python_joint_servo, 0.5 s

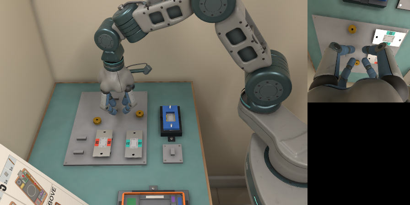R joints 64 -52 30 93 0 57 -64, 544 -235 84, -1 0 -100, 61 80 0, 35, tips 0 -27 157, 26 0 157, 0 26 157, -26 0 157. Torso joints 534. Base. Camera 429 483 761, 0 -74 -68, -100 0 -1
arm.servo_j([1.113, -0.906, 0.527, 1.629, 0.000, 0.994, -1.125])
arm.gripper.move(0.035)
arm.move_thumb(0.000, -0.027, 0.157)
arm.move_index(0.026, 0.000, 0.157)
arm.move_middle(0.000, 0.026, 0.157)
arm.move_ring(-0.026, 0.000, 0.157)
torso.move(0.534)
base.move(0.000, 0.000, 0.000)

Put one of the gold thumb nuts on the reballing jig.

arm.servo_j([1.076, -0.884, 0.646, 1.431, 0.005, 1.071, -1.325])
arm.gripper.move(0.038)
arm.move_thumb(0.000, -0.028, 0.157)
arm.move_index(0.028, 0.000, 0.157)
arm.move_middle(0.000, 0.028, 0.157)
arm.move_ring(-0.028, 0.000, 0.157)
